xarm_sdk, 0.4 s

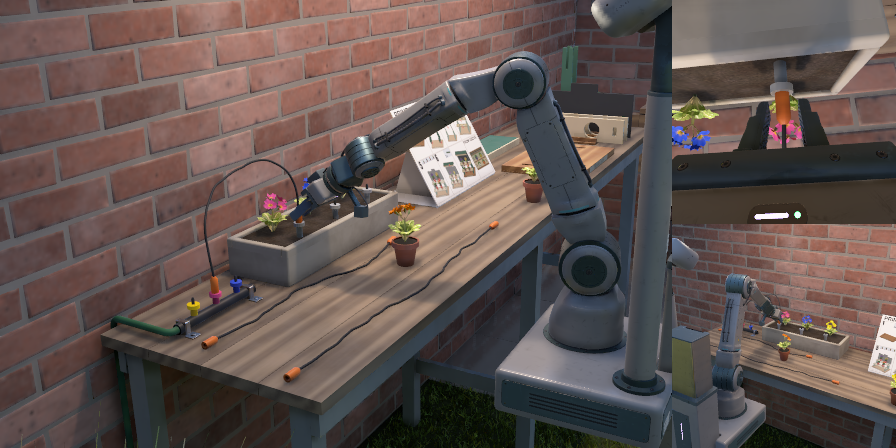R 676 101 142, 77 -2 -64, 3 100 1, 30. Base. Camera -312 1516 681, 51 -80 -31, -85 -52 -4
arm.set_servo_cartesian([675.9, 101.4, 142.5, 179.5, 50.1, 177.9])
arm.set_gripper_position(229)
base.move(0.0, 0.0, 0.0)

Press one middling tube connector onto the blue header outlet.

arm.set_servo_cartesian([634.5, 105.2, 152.6, 170.9, 44.0, 164.9])
